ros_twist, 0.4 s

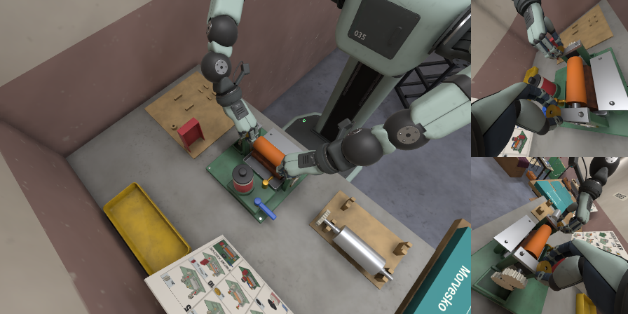R 541 -82 146, 1 -1 -100, 12 99 0, 18, tips 15 24 104, 19 54 105, 4 54 105, -8 35 48. L 537 86 145, 0 -1 -100, -66 75 0, 18, tips 12 -23 104, 20 -53 105, 5 -56 105, -8 -35 48. Base. Camera 779 164 715, -26 -34 -90, -72 69 -5

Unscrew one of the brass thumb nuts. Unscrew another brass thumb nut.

right_twist: {linear: {x: 0.001, y: 0.001, z: 0.003}, angular: {x: -0.02, y: 0.00, z: 2.07}}
right_gripper: {position: 0.003}
right_thumb: {thumb_x: 0.000, thumb_y: 0.000, thumb_z: 0.000}
right_index: {index_x: 0.000, index_y: 0.000, index_z: 0.000}
right_middle: {middle_x: 0.000, middle_y: 0.000, middle_z: 0.000}
right_ring: {ring_x: 0.000, ring_y: 0.000, ring_z: 0.000}
left_twist: {linear: {x: 0.001, y: 0.001, z: -0.004}, angular: {x: 0.01, y: 0.01, z: 2.06}}
left_gripper: {position: 0.003}
left_thumb: {thumb_x: 0.001, thumb_y: -0.004, thumb_z: 0.000}
left_index: {index_x: 0.000, index_y: 0.004, index_z: -0.002}
left_middle: {middle_x: 0.000, middle_y: 0.000, middle_z: 0.000}
left_ring: {ring_x: 0.000, ring_y: -0.002, ring_z: -0.002}
cmd_vel: {linear: {x: 0.000, y: 0.000}, angular: {z: 0.000}}
